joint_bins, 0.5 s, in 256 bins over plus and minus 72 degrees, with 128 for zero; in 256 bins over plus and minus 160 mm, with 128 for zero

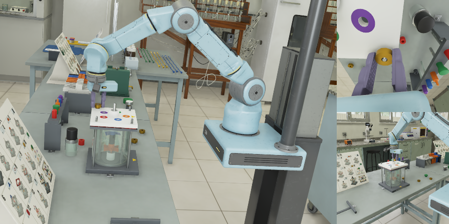R joints -16 46 -21 82 1 64 49, 653 38 982, 0 1 -100, 97 24 0, 25. Torso joints 566. Base. Camera 664 1474 1421, -19 -94 -29, -98 16 12

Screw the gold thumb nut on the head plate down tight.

115 133 101 130 150 135 213 60 128 128 128 128
